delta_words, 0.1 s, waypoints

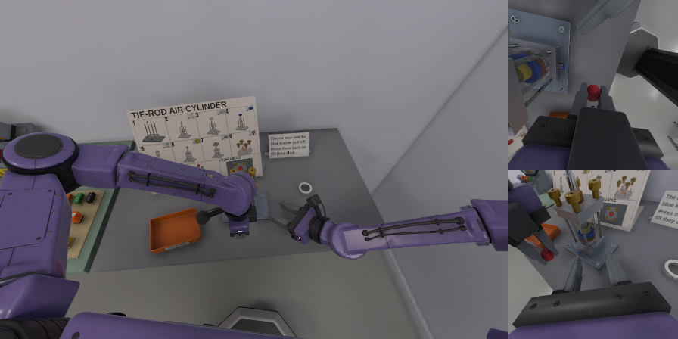R 74 582 299, -68 45 58, 65 -1 76, 44. L -41 603 251, 0 100 0, 10 0 -100, 23. Base. Head 6 51. Camera 680, 0 78 62, 100 0 0

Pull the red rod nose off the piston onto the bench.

R right 0 ccw 1 tipright 1 L left 3 down 54 near 5 cw 1 close 23 B500500500 E499499
